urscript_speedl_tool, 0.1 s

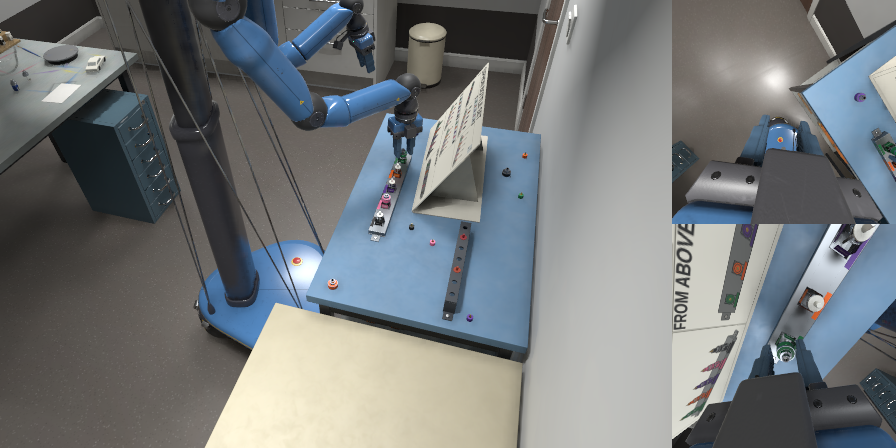R 170 962 1270, 0 100 0, -94 0 -35, 33. L 70 838 1596, 22 97 11, 44 0 -90, 40. Base. Camera 1067, -3 71 71, 100 4 0

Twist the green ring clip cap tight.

speedl(in_tool([-0.001, 0.000, 0.006, 0.01, 0.00, -2.08]), a=5) # right
rq_move(165) # right
speedl(in_tool([0.000, 0.000, 0.000, 0.00, 0.00, 0.00]), a=5) # left
rq_move(145) # left
set_base([0.000, 0.000, 0.00])
